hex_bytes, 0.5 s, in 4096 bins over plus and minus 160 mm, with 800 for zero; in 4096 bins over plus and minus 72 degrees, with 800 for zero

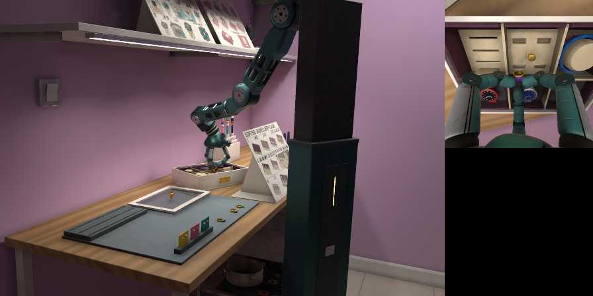R -25 419 1893, 0 100 1, -98 0 -18, 11, tips 0 -16 136, 14 8 137, -9 5 134. Base. Camera 489, 0 17 98, 100 -2 0

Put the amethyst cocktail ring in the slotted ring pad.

A2A6BA818800800800FFF8008008007F17FF8047F47FC7FE800800800
